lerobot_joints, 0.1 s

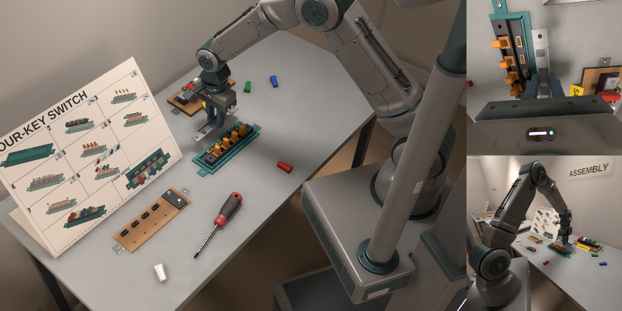R joints -41 39 -1 99 1 42 98, 465 346 55, 0 0 -100, 86 52 0, 24. Torso joints 493. Base. Camera -538 646 1076, 63 -22 -75, -33 -95 1
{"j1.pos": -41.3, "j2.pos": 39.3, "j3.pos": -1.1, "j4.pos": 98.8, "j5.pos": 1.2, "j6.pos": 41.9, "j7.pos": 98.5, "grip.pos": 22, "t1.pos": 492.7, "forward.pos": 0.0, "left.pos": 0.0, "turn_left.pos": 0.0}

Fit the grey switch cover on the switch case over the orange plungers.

{"j1.pos": -44.1, "j2.pos": 32.4, "j3.pos": -1.5, "j4.pos": 107.6, "j5.pos": 1.4, "j6.pos": 40.0, "j7.pos": 101.2, "grip.pos": 13, "t1.pos": 492.6, "forward.pos": 0.1, "left.pos": 0.0, "turn_left.pos": 0.0}
